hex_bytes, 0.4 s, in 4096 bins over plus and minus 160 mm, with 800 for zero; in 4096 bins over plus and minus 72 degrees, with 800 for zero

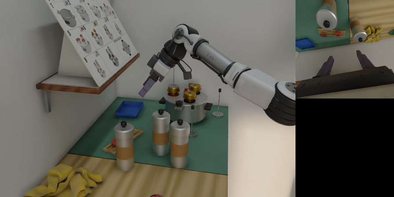R -13 363 973, -58 81 13, -18 3 -98, 71. Base. Camera 633, 0 38 92, 100 1 0

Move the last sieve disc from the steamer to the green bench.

88A24F6E47F09367B3A1E800800800
